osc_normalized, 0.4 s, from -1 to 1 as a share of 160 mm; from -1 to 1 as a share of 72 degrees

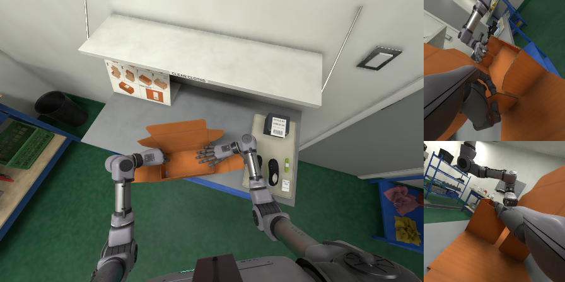R 393 -40 16, -14 50 -85, 2 86 50, 29, tips 57 103 74, 30 141 100, 5 153 102, -20 145 98, -45 124 82. L 438 223 54, 35 -11 -93, 2 99 -11, 3, tips 14 -32 107, 22 -54 109, 5 -45 63, -12 -42 57, -27 -39 52. Base. Head -8 69. Camera 216 -8 788, 36 -5 -93, -14 -99 0

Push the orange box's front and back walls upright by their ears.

[0.000, 0.000, 0.000, 0.000, 0.000, 0.000, 0.35, 0.000, 0.000, 0.000, 0.000, 0.000, 0.000, 0.000, 0.000, 0.000, 0.000, 0.000, 0.000, 0.005, -0.008, 0.018, -0.020, 0.020, 0.227, -0.006, 0.007, 0.000, 0.40, 0.007, 0.085, 0.020, 0.008, -0.095, 0.000, 0.000, 0.001, 0.050, 0.001, 0.006, 0.038, 0.001, 0.006, 0.032, 0.000, 0.000, 0.000, 0.000, 0.000]
